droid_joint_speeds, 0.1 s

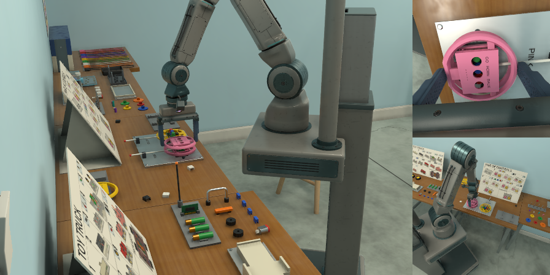R joints 7 25 32 133 -27 28 -74, 396 127 54, 0 1 -100, 86 50 0, 102. Torso joints 471. Base. Camera -94 1601 674, 24 -90 -37, -97 -25 -3

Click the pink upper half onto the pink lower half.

[-0.08, 0.07, -0.07, 0.00, -0.07, -0.06, 0.07, 0.16, 0.000, 0.000, 0.000, 0.00]
